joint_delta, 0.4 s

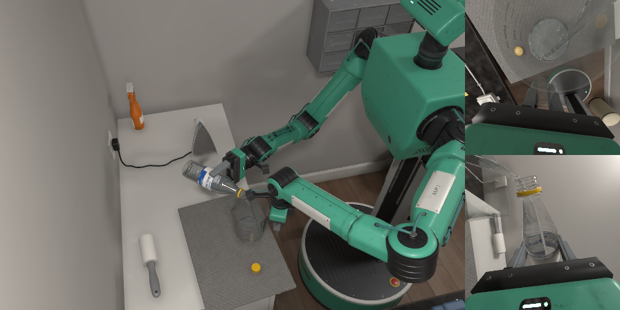R joints 29 3 -35 95 -1 -24 110, 723 67 269, 85 52 5, -3 -5 100, 59. L joints 95 44 -108 109 -91 74 -143, 549 204 172, 0 -1 -100, -45 -89 0, 22. Torso joints 739. Camera 821 832 1237, -14 -66 -74, -98 22 -1

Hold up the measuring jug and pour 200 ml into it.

R501502498502495504494494 L500502500502498498501492
